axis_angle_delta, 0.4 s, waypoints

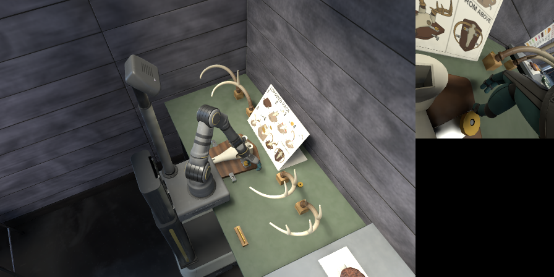R 389 49 43, 0 0 -100, 57 -82 0, 35, tips 13 19 104, 20 66 105, 6 67 106. Base. Camera -72 -711 1460, 17 59 -79, 92 -39 -9

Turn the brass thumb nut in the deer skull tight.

position: -1.4 -0.1 -0.1; rotation: -0.28 0.03 0.96 0.3; gripper: 4.8; thumb: -0.5 -1.3 0.1; index: 0.0 0.0 0.0
base: 0.0 0.0 0.0
